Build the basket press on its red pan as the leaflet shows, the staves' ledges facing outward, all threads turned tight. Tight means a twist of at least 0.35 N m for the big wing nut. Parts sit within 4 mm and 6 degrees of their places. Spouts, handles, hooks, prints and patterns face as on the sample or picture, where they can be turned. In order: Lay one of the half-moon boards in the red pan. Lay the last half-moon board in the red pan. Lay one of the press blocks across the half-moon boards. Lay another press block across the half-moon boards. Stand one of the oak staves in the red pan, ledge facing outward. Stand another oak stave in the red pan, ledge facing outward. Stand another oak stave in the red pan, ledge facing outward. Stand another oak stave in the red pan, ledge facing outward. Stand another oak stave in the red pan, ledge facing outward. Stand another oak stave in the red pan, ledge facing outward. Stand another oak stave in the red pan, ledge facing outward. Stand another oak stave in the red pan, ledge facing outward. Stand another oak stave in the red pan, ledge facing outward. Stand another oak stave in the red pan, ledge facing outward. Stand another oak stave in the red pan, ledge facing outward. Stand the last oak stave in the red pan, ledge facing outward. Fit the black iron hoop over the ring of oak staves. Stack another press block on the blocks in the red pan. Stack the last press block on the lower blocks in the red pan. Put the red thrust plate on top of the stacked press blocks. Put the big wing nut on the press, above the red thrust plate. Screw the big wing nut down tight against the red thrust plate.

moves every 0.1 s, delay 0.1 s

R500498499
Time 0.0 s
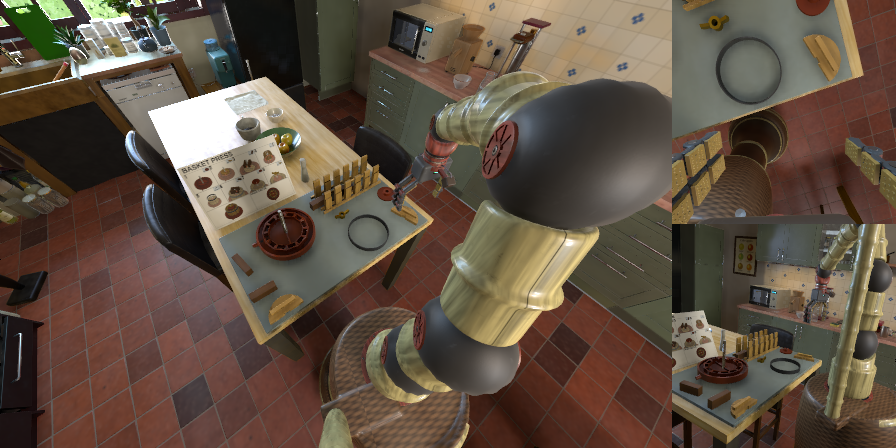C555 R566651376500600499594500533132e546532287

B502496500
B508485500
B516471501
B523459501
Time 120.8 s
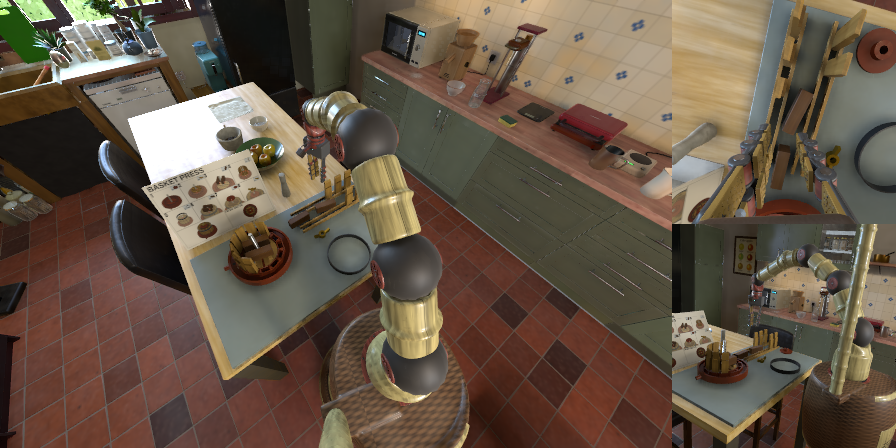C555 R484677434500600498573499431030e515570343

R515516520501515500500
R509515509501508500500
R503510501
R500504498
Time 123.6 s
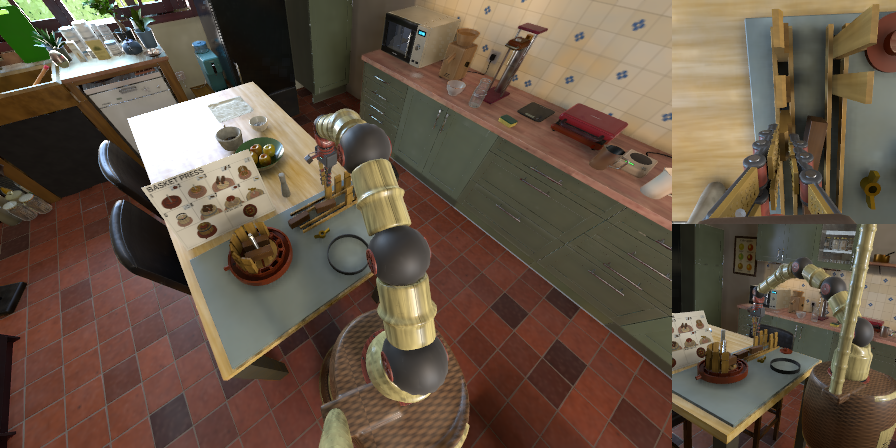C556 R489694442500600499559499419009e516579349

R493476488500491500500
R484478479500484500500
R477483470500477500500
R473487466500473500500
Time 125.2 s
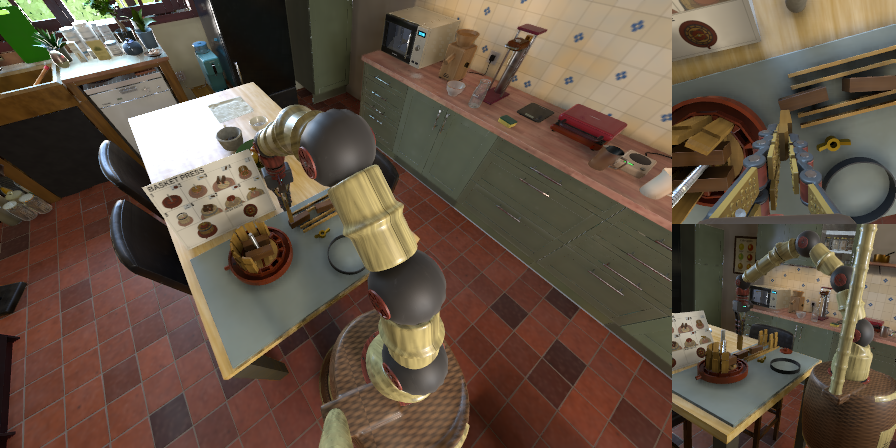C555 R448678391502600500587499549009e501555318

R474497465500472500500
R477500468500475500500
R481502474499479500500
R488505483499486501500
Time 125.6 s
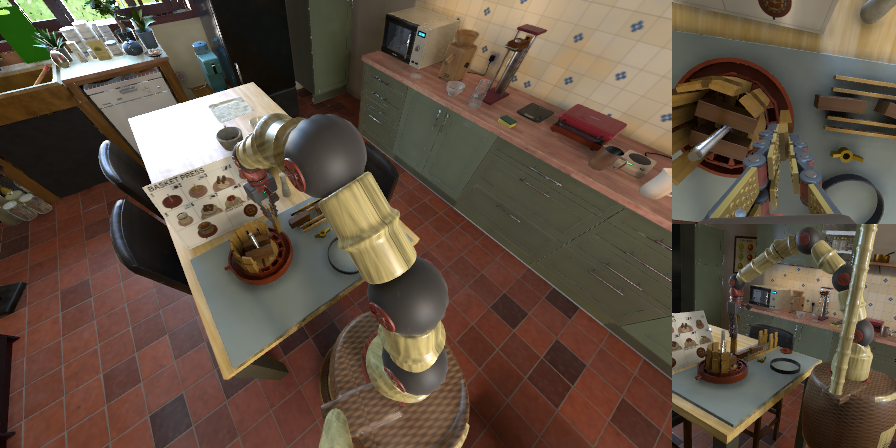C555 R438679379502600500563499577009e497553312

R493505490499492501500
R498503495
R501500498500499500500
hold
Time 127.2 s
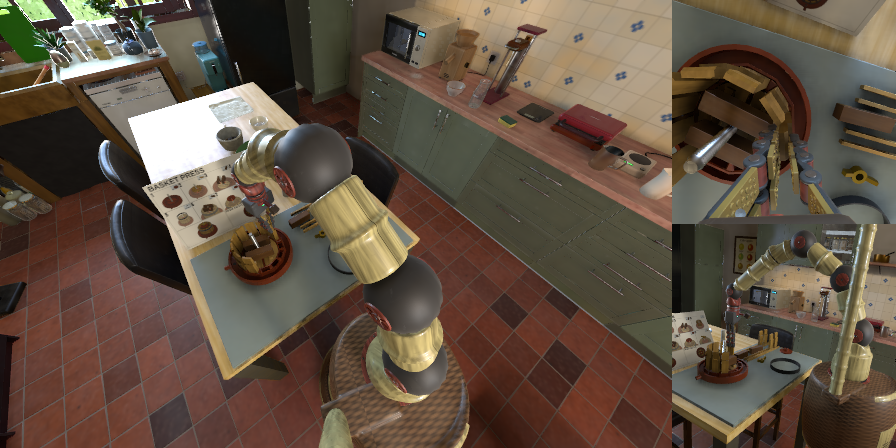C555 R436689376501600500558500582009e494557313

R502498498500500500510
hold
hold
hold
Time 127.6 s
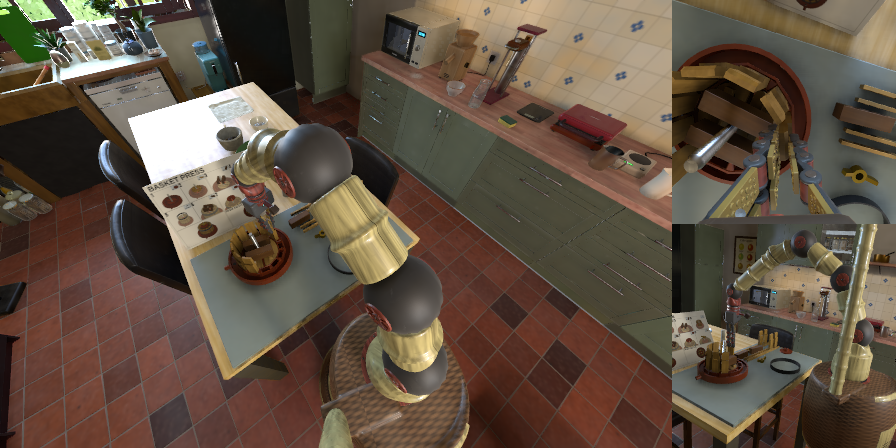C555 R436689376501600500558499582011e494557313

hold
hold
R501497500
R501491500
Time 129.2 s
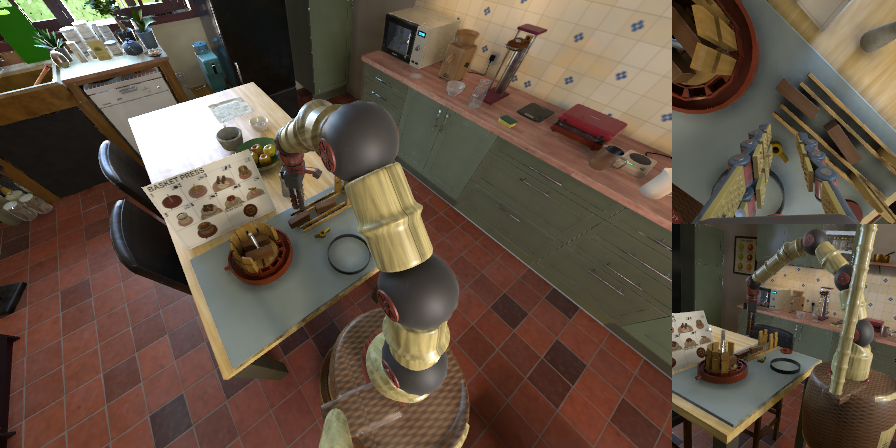C555 R469678400500600499509501600030e511553321

R545501530500481499500
R545502530501481500500
R545501531501481500500
R545502530501481499500
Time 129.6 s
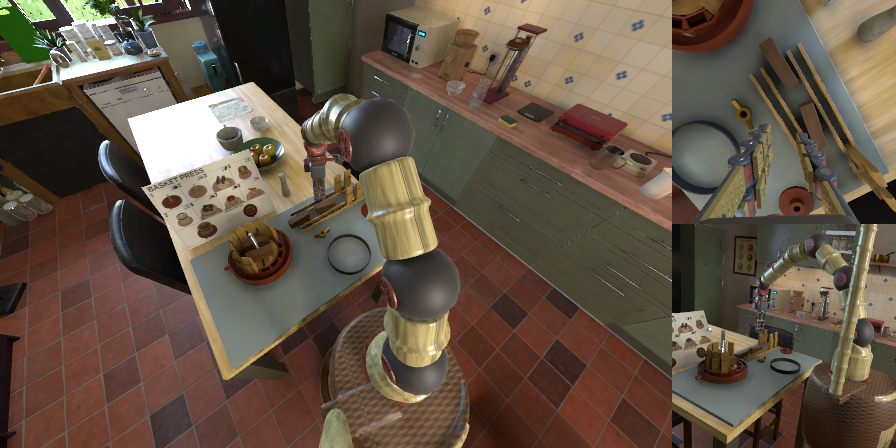C555 R487680413500600499481501598030e518556328

R545502530501481499500
R544503529500481499500
R543503529500481500500
R539504525501483500500
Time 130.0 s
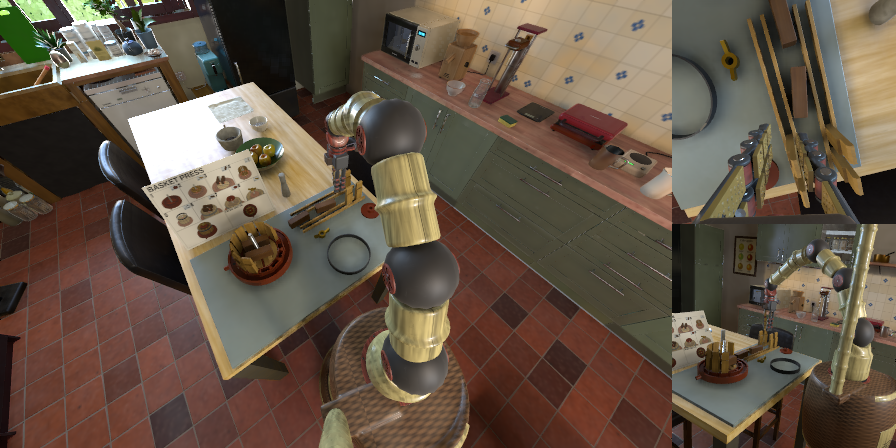C555 R505681426500600498455502589030e525561336

R532504521501486500500
R521506512501491499500
R510507505501496499500
R502504501
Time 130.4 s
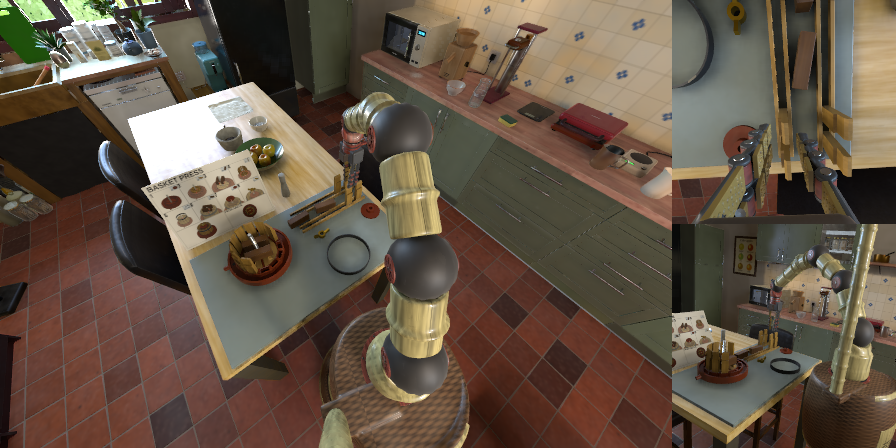C556 R514685432500600499443501582030e528565340

R499500499
hold
hold
hold
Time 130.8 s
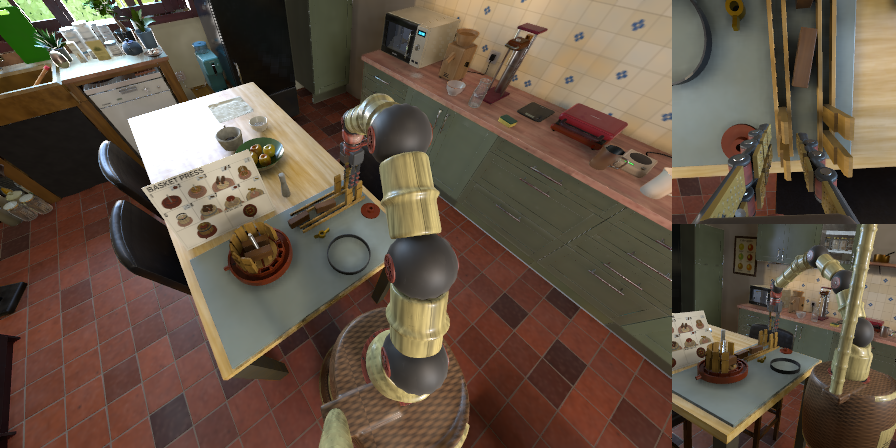C555 R514685433500600499443501582030e528565340

R501499499
R500499499
hold
R500499498500499500500
hold
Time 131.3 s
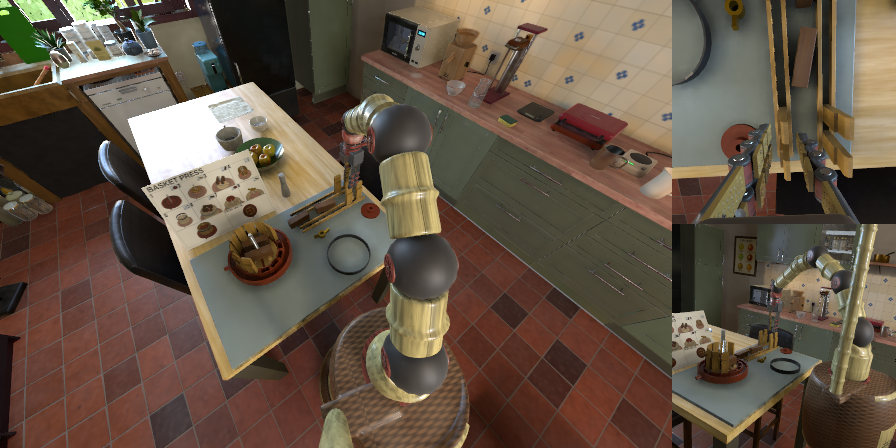C555 R514685433500600499442501582030e528565340

R500498499500500500500
R500498499
R500502499
R500508499500499500500
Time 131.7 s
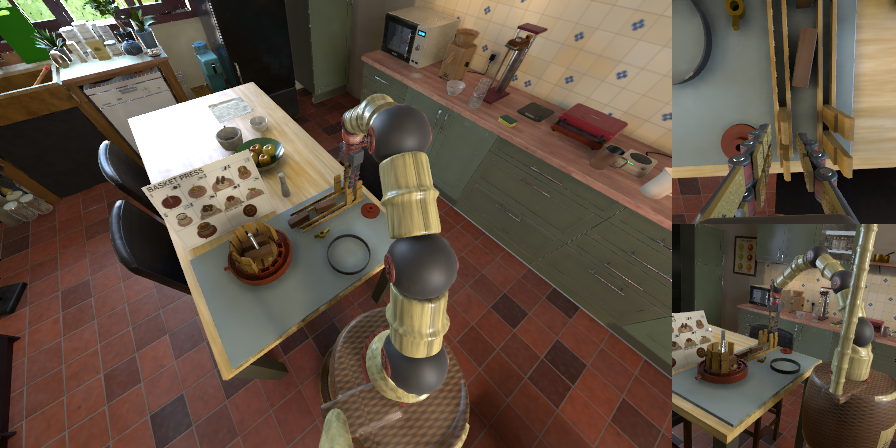C555 R514686433500600499442501582030e528566341

R499515499499499500500
R499521499
R500522500500499500485
R501517499
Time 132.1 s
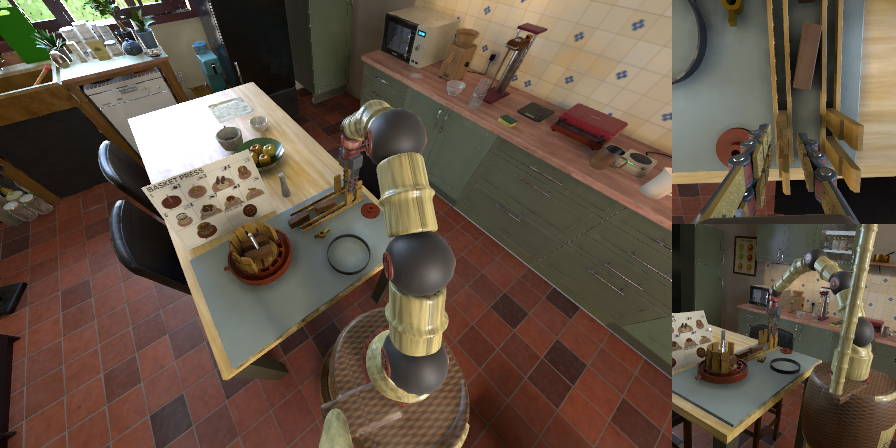C555 R514694433501600498441502581030e528570344

R501508499
hold
hold
R500498499500501500479
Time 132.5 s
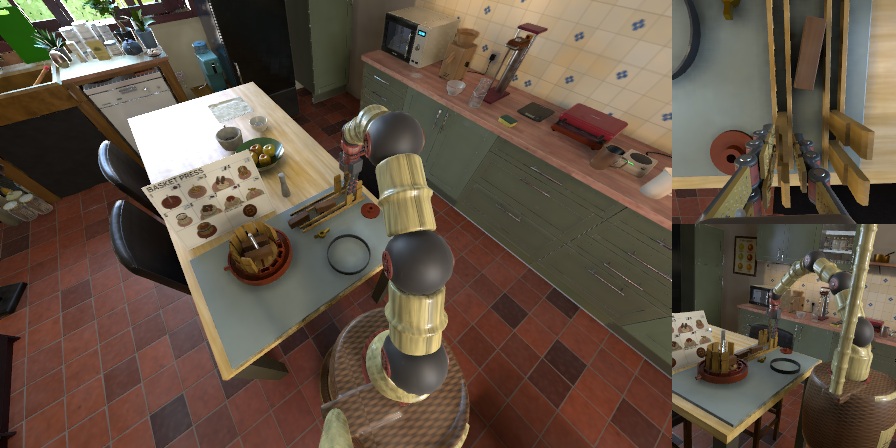C555 R514697433501600498441502581014e528571345

hold
R500499499500500500500
hold
hold
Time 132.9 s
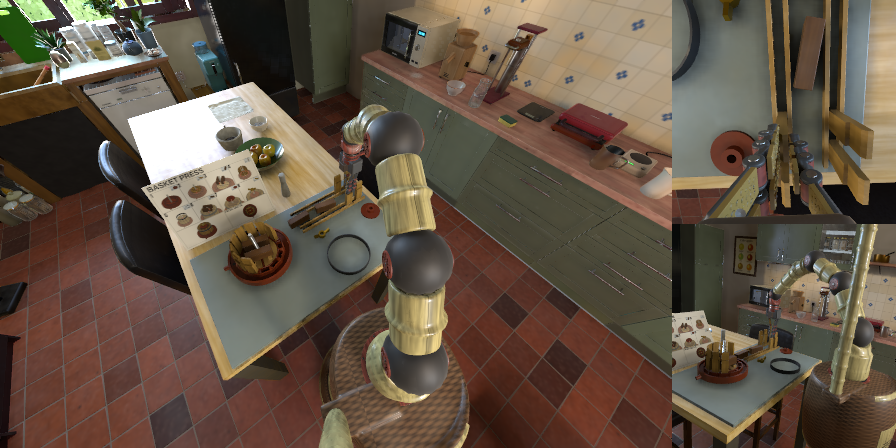C555 R514697433501600498441502581009e528571345

hold
hold
hold
R500491498
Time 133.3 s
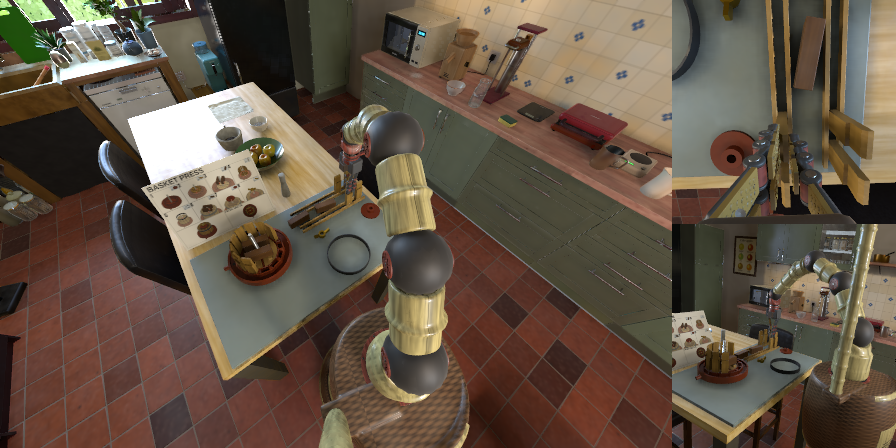C555 R514697433501600498441502581009e528571345

R499483497
R496478491
R492480481500501500500
R484484467500502500500
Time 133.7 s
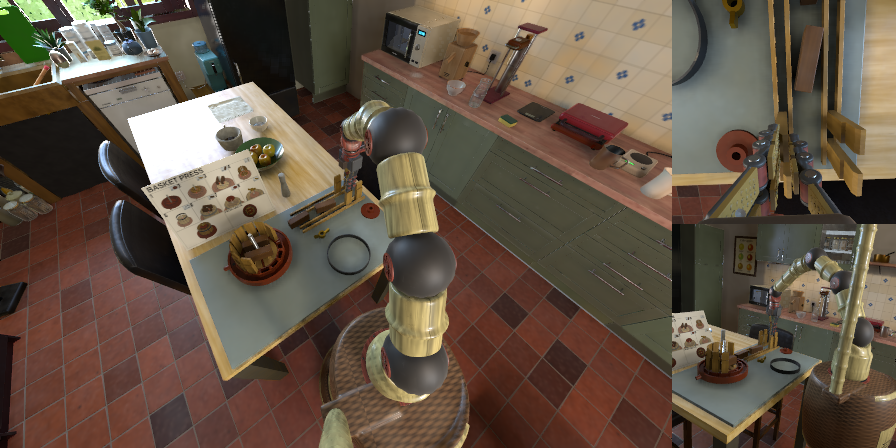C556 R512690429500600499442501581009e527566340

R478486456500502500500
R472489449500502500500
R470490448499503500500
R469491449499503500500
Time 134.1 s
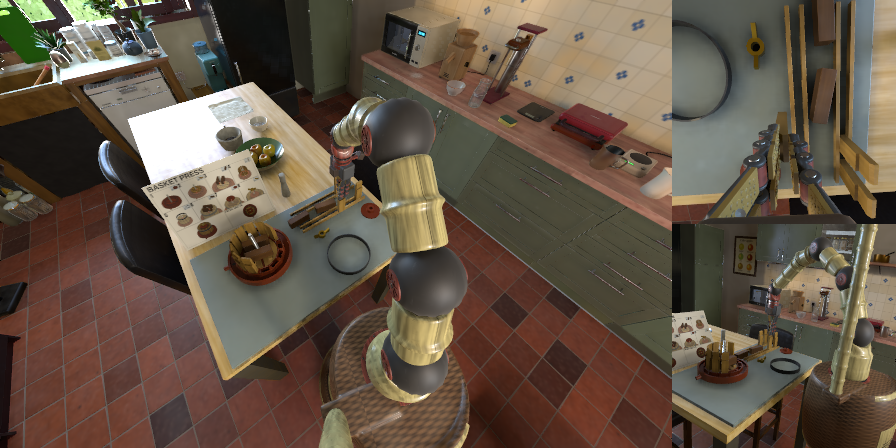C555 R502686410501600500445501583009e523555327

R468491452499503500500
R467492453499503501500
R466493454499503501500
R464493455
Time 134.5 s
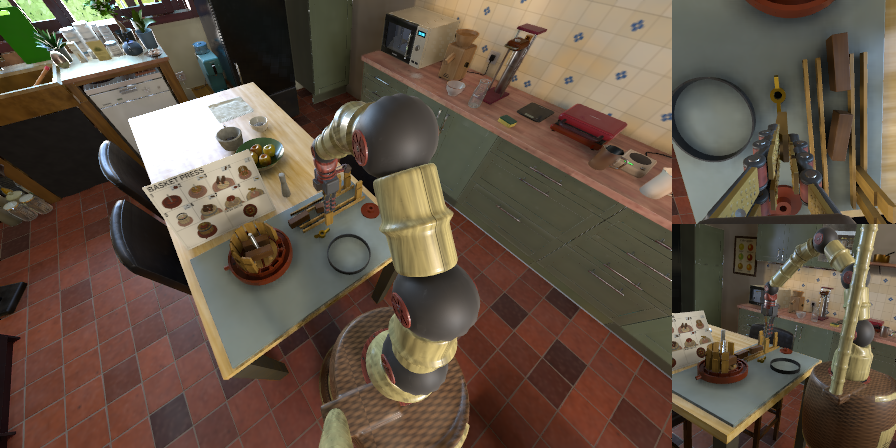C555 R488683391501600500448501586009e519548314

R463492456499502500500
R461492457499503501500
R460492458499503501500
R459492460499503501500
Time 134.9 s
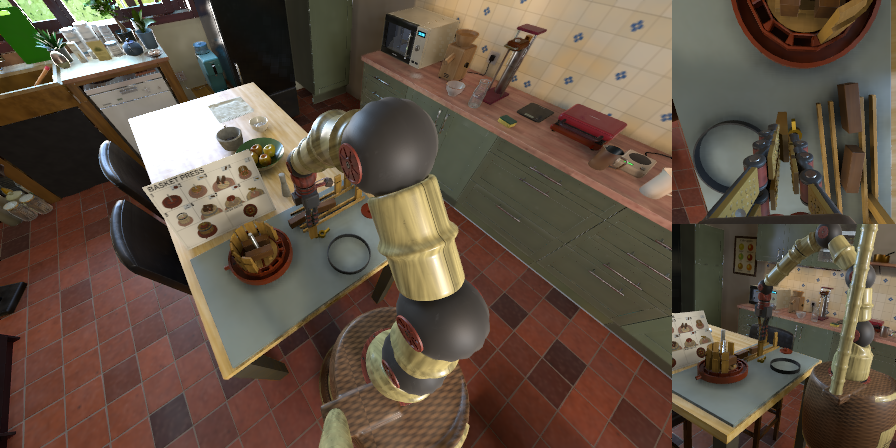C555 R472680373501600500452501587009e515544304

R458493462499503501500
R456494462499503501500
R454494463499503501500
R452495465499503501500
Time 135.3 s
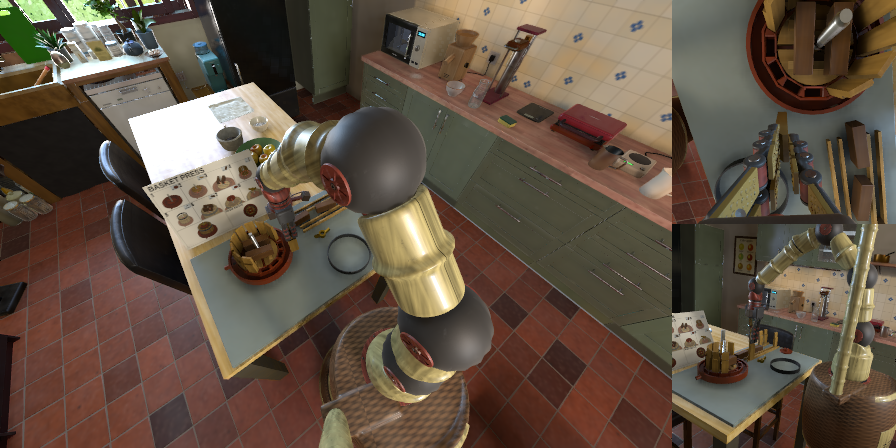C555 R454678357501600500455501589009e509543297

R452496467
R456499471499502501500
R463501476499502501500
R474504483499502501500
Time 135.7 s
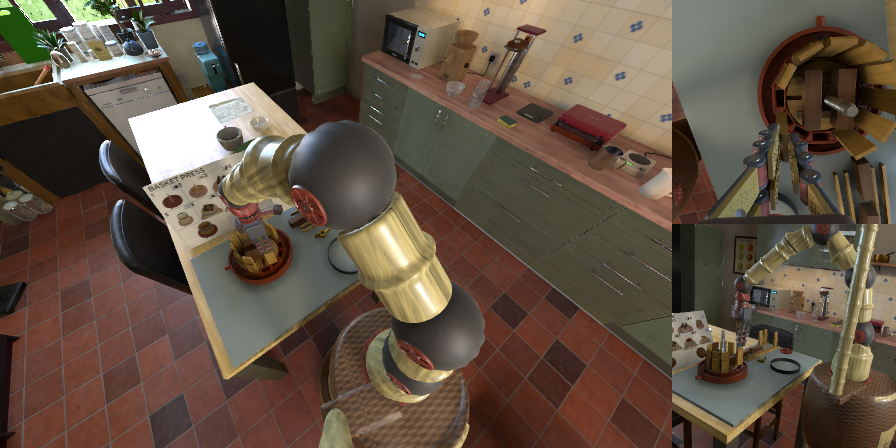C555 R436678345501600499458501591009e502545294

R484505491500501501500
R494503496
Re491500506
hold
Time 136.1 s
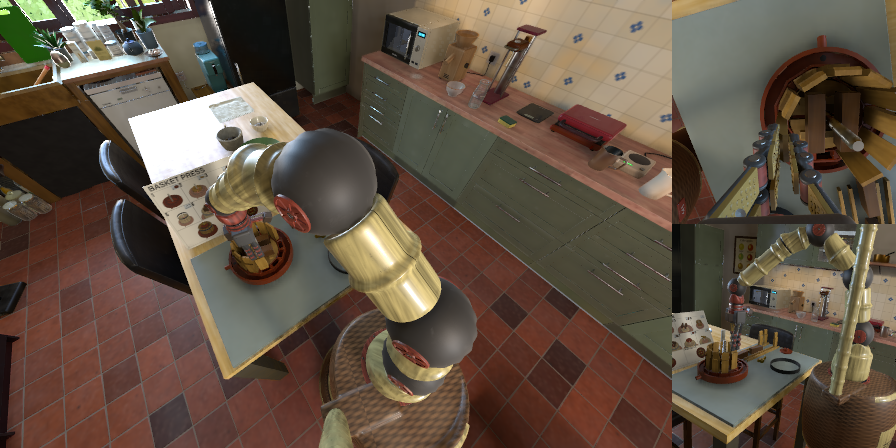C555 R432680343501600499459501591009e499546294

hold
R501502500
R502506500500501500500
R502509500
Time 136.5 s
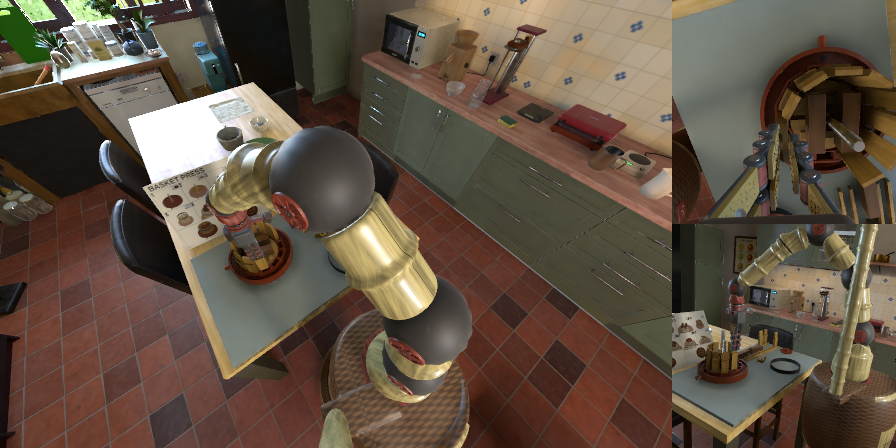C555 R432682343501600499459501591009e498546295

R501509500
R502509499
R502509499
R502508499
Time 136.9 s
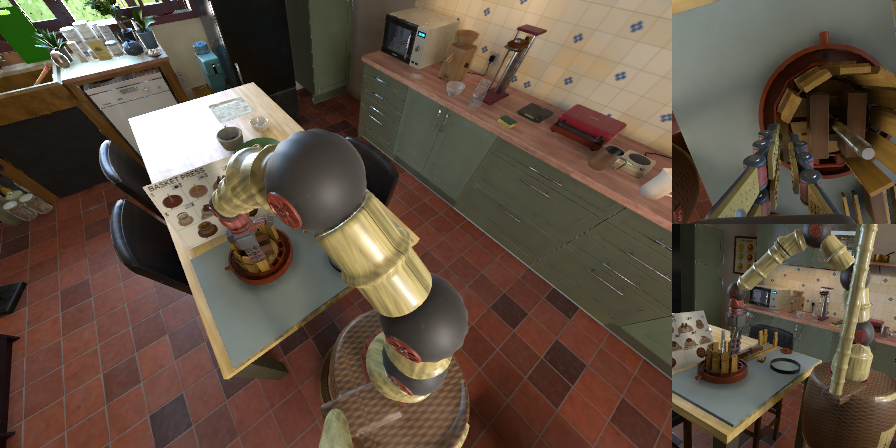C555 R432686343501600499460502592009e496548296

R501507499
hold
hold
hold
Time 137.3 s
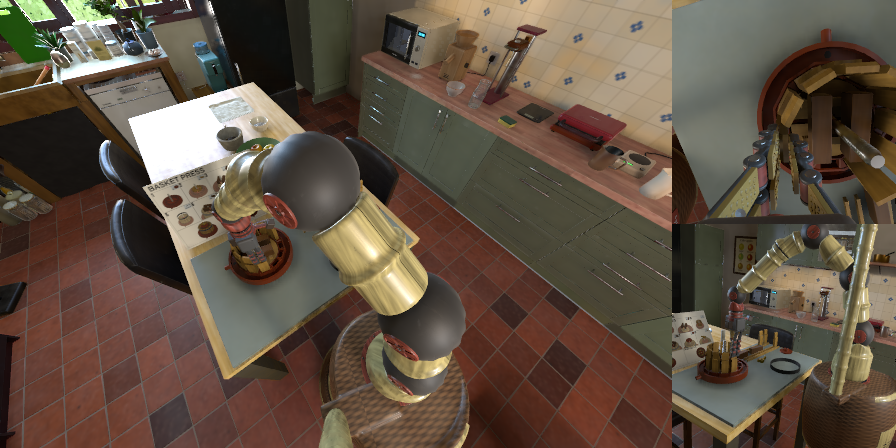C555 R432689343501600499460501592009e495549297

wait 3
R502498500
hold
hold
R502498499500500500510
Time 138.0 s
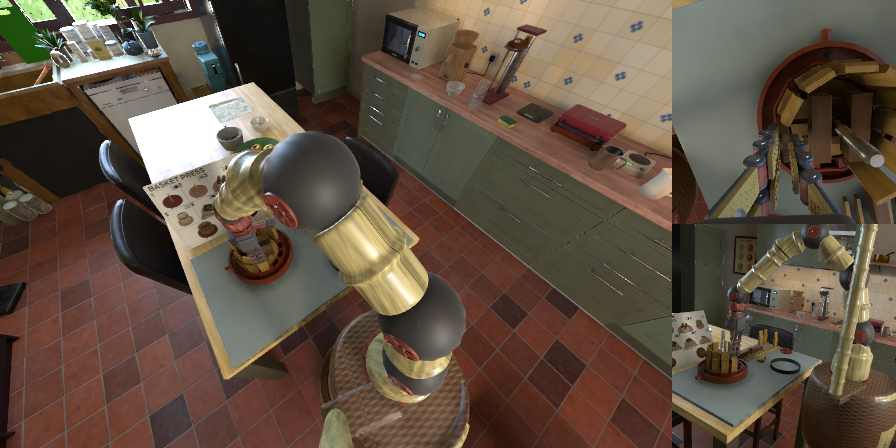C555 R432689343501600499460502592009e495549297

hold
hold
hold
hold
hold
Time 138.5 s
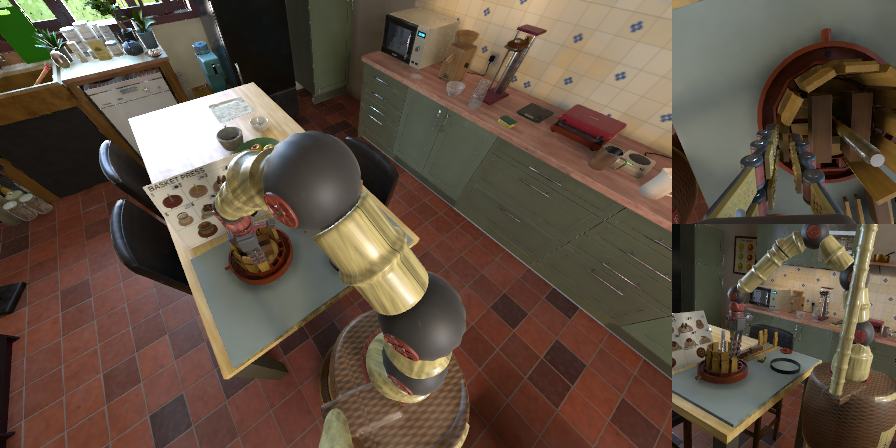C555 R432689343501600499460502592019e495549297

R501497499
R501491500
R502483500
R504476503
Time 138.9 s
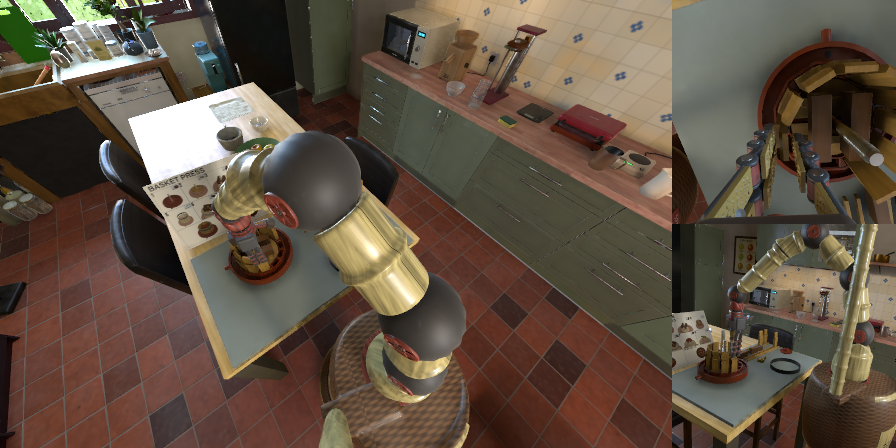C555 R432687343501600499460502592019e497547296

R507475508
R516480522500499500500
R524487535500498500511
R530492544500497500500
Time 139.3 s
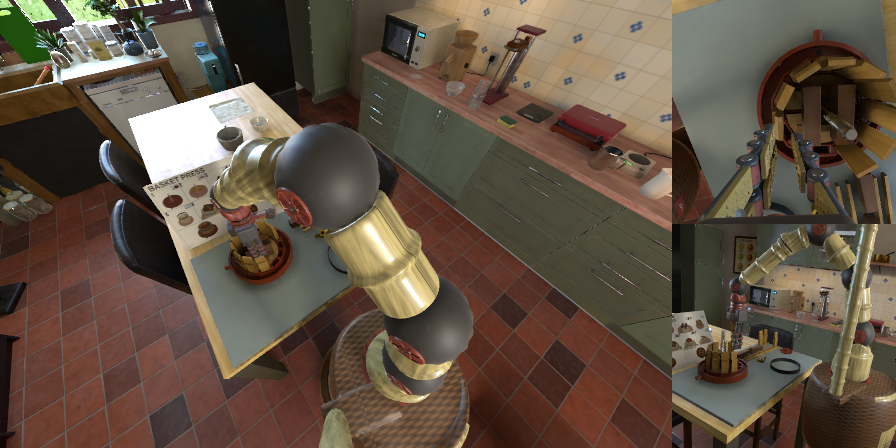C555 R436678350501600499459501591019e501545298

R531495547501497500500
R533497547501497500500
R533498546
R533499546501498499500
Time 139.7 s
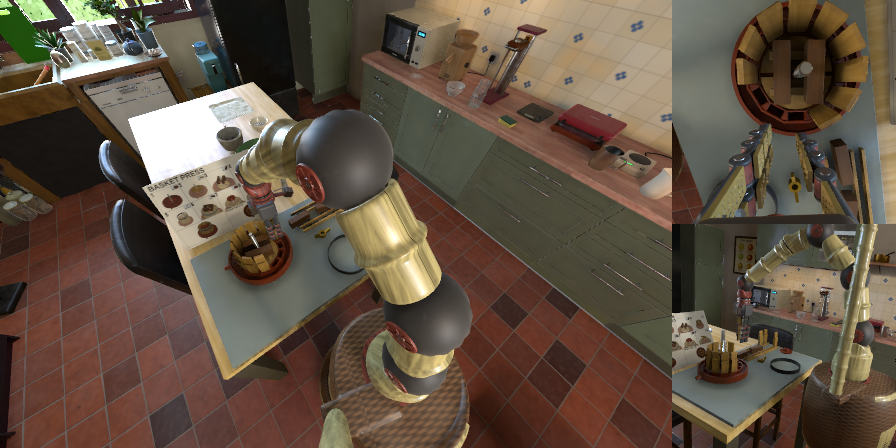C555 R449677369500600498455502589030e505547305

R532500547501497499500
R532501547501497500500
R532502547501497500500
R533501547
